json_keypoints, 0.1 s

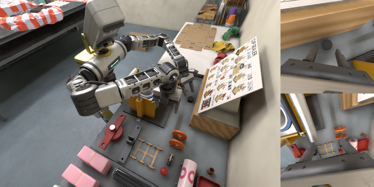R 481 -120 223, 7 0 -100, 100 0 7, 82. L 548 182 61, 51 -30 -81, -50 -87 1, 56. Base. Camera 565 -502 749, -34 58 -74, 89 46 -5
{"right": {"points": [471.7, -120.0, 342.6, 429.8, -119.9, 219.2, 531.2, -119.8, 226.7]}, "left": {"points": [486.8, 217.2, 158.2, 528.9, 148.9, 61.3, 566.4, 214.6, 60.8]}, "base": [0.0, 0.0, 0.000]}

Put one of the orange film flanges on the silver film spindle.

{"right": {"points": [495.0, -133.8, 298.8, 453.1, -133.4, 172.2, 568.5, -134.3, 187.5]}, "left": {"points": [486.9, 217.1, 157.9, 528.9, 148.8, 60.9, 566.5, 214.6, 60.5]}}
